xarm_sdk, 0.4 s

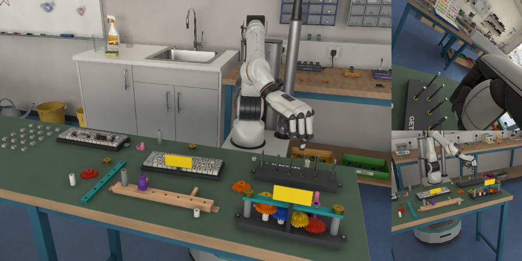R 481 245 992, 16 21 -96, 46 85 26, 0, tips 30 62 114, 24 70 177, 9 62 106, -14 57 94, -31 55 85. Base. Camera 1560 249 1513, -86 -30 -41, -32 95 0
arm.set_servo_cartesian([481.0, 245.2, 991.8, 164.7, 1.9, 150.7])
arm.set_gripper_position(0)
arm.move_thumb(30.0, 62.4, 113.9)
arm.move_index(24.1, 69.8, 177.3)
arm.move_middle(8.8, 61.8, 105.9)
arm.move_ring(-14.4, 56.9, 93.7)
arm.move_little(-31.4, 55.3, 84.7)
base.move(0.0, 0.0, 0.0)

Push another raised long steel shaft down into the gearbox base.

arm.set_servo_cartesian([480.6, 262.6, 995.2, 164.5, 1.9, 150.8])
arm.move_thumb(29.9, 62.8, 113.6)
arm.move_index(24.3, 67.2, 176.9)
arm.move_middle(9.1, 61.8, 106.3)
arm.move_ring(-14.4, 56.9, 94.0)
arm.move_little(-31.4, 55.1, 84.9)
base.move(-0.2, -0.2, 0.0)
